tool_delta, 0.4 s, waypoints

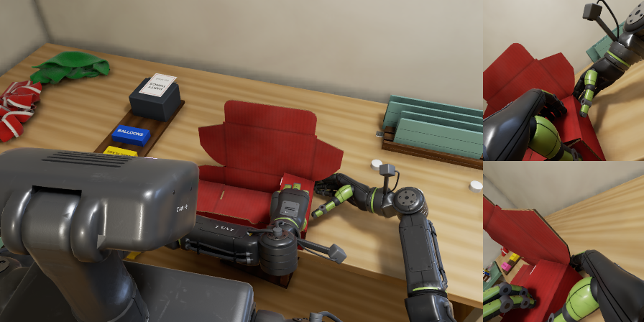R 155 754 628, -94 33 -11, -6 16 99, 96, tips 15 -12 123, 20 99 126, 4 106 126, -13 107 121, -28 104 102. L 113 733 559, 12 88 46, -22 47 -85, 69, tips 15 4 125, 21 -79 125, 4 -81 125, -12 -80 122, -27 -88 109. Base. Camera 1618, -1 71 71, 100 2 0

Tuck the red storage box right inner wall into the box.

R500499499500500500500t500501500i501492501m500500500r500501500l500501499 L491509507493499486483t500493500i500501499m500501500r500502500l499498499 B500500500
